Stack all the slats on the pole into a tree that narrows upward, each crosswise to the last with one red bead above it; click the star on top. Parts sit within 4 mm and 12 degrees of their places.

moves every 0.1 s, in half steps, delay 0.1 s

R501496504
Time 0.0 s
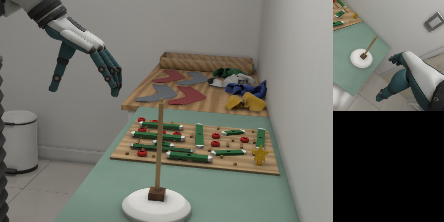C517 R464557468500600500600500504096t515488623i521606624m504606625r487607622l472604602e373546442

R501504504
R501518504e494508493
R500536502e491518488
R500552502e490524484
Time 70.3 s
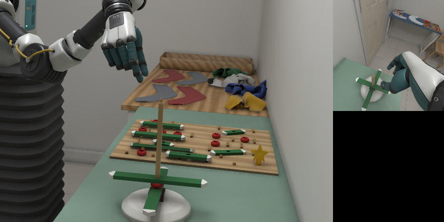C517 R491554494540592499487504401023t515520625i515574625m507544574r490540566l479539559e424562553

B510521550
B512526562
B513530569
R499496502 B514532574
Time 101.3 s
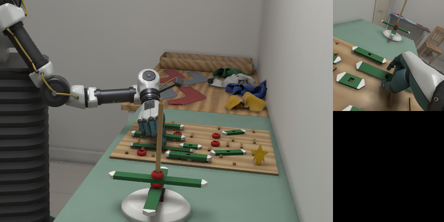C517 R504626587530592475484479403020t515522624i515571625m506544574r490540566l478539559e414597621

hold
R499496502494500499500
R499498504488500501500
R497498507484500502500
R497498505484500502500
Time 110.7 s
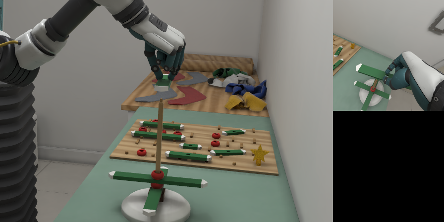C517 R503552487504594534599500488002t515534624i516558625m507545563r490543557l478541552e418552503

hold
hold
hold
hold
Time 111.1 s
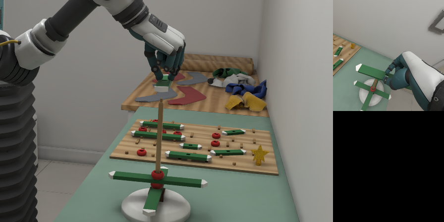C517 R503553486504594534599500488002t515534624i516558625m507545563r490543557l478541552e418552503

hold
hold
R496500509502500501500
R493504516507502503500
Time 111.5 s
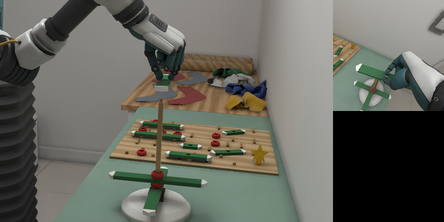C517 R503553486504594534599500488002t515534624i516558625m507545563r490543557l478541552e418552503

R494510526513504503500
R493516530515504505500
R493524524511504504500
R495528513
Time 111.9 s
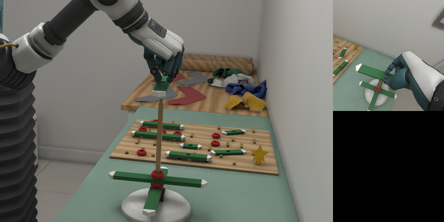C517 R502555491503591541599503486002t515534624i516558625m507545563r490543557l478541552e416554502

R497528507502500500500
R497524505
R499520502
R497518503
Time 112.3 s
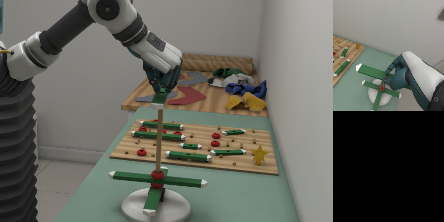C517 R502561492503590543599504485002t515534624i516558625m507545563r490543557l478541552e413558501

R499514502
R497512503
hold
R496500501
